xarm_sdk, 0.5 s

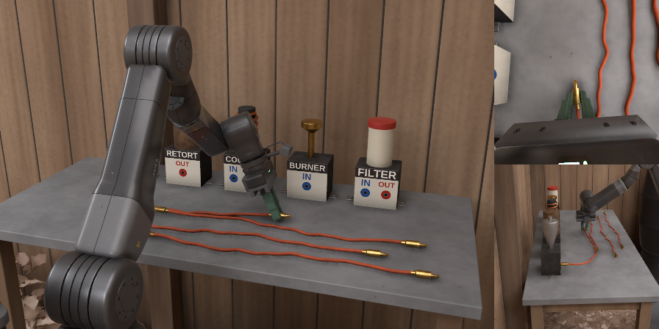R 628 130 20, 21 -33 -92, -84 -54 0, 14. Base. Camera -311 -729 589, 66 68 -33, 71 -70 -1
arm.set_servo_cartesian([628.0, 130.2, 20.1, 179.9, -23.1, -57.5])
arm.set_gripper_position(112)
base.move(0.0, 0.0, 0.0)

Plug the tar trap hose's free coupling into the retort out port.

arm.set_servo_cartesian([618.9, 167.3, 73.6, 180.4, -23.2, -39.4])
arm.set_gripper_position(2)
base.move(0.1, 0.0, 0.0)
